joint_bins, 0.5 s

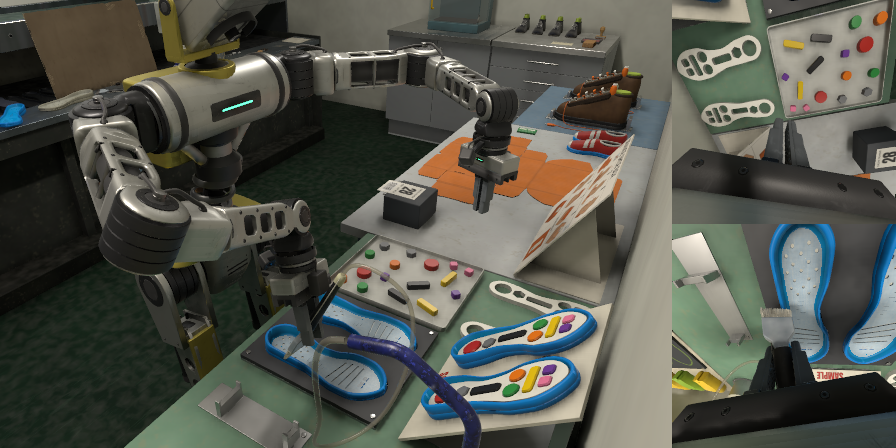R joints 87 27 -117 123 -127 81 -85, 368 -109 902, 35 -15 -93, -13 97 -21, 21. L joints 90 55 -91 92 90 -88 107, 480 298 1016, 0 -1 -100, -94 34 -1, 5. Torso joints 478. Base. Camera 806 -603 1512, -53 68 -51, 79 61 -1

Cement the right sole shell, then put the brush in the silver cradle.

131 159 137 101 210 112 54 0 128 128 128 128 128 128 128 18 128 128 128 128
